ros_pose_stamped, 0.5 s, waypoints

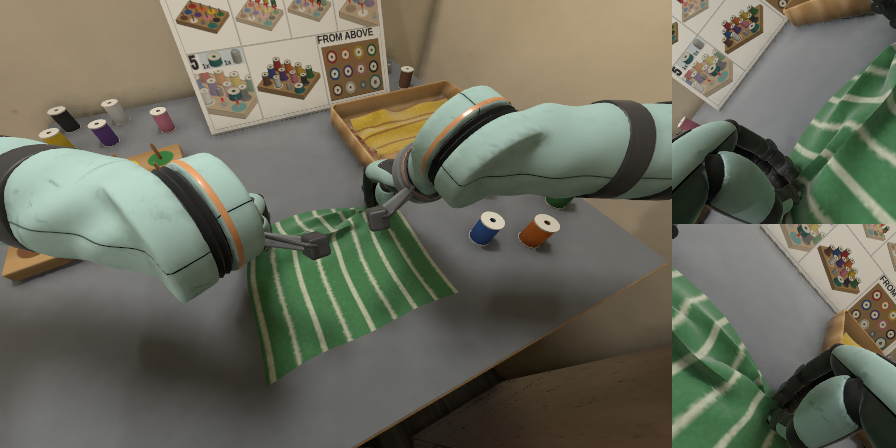R 557 -62 11, 0 0 -100, 93 36 0, 0, tips 12 38 100, 16 49 103, 3 52 103. L 498 101 11, 1 0 -100, -97 -23 -1, 0, tips 14 -37 101, 19 -47 103, 4 -51 103. Base. Head 0 28. Camera 303 0 315, 60 0 -80, 0 -100 0
right_pose: {position: {x: 0.5569, y: -0.0615, z: 0.0109}, orientation: {x: 0.568, y: 0.823, z: -0.002, w: 0.000}}
right_gripper: {position: 0.0001}
right_thumb: {thumb_x: 0.0124, thumb_y: 0.0376, thumb_z: 0.1003}
right_index: {index_x: 0.0158, index_y: 0.0490, index_z: 0.1035}
right_middle: {middle_x: 0.0034, middle_y: 0.0516, middle_z: 0.1031}
left_pose: {position: {x: 0.4975, y: 0.1009, z: 0.0107}, orientation: {x: -0.785, y: 0.620, z: -0.002, w: 0.003}}
left_gripper: {position: 0.0000}
left_thumb: {thumb_x: 0.0137, thumb_y: -0.0371, thumb_z: 0.1006}
left_index: {index_x: 0.0187, index_y: -0.0470, index_z: 0.1033}
left_middle: {middle_x: 0.0040, middle_y: -0.0506, middle_z: 0.1026}
base: {forward: 0.0000, left: 0.0000, turn_left: 0.000}
head: {pan: 0.000, tilt: 0.489}

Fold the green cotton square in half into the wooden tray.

right_pose: {position: {x: 0.5568, y: -0.0626, z: 0.0074}, orientation: {x: 0.568, y: 0.823, z: -0.004, w: 0.000}}
right_gripper: {position: 0.0000}
right_thumb: {thumb_x: 0.0176, thumb_y: 0.0637, thumb_z: 0.0844}
right_index: {index_x: 0.0160, index_y: 0.0248, index_z: 0.0927}
right_middle: {middle_x: 0.0043, middle_y: 0.0399, middle_z: 0.0998}
left_pose: {position: {x: 0.4975, y: 0.1012, z: 0.0075}, orientation: {x: -0.785, y: 0.620, z: 0.000, w: 0.002}}
left_thumb: {thumb_x: 0.0179, thumb_y: -0.0650, thumb_z: 0.0841}
left_index: {index_x: 0.0160, index_y: -0.0237, index_z: 0.0921}
left_middle: {middle_x: 0.0044, middle_y: -0.0393, middle_z: 0.0991}
base: {forward: 0.0001, left: -0.0001, turn_left: 0.000}
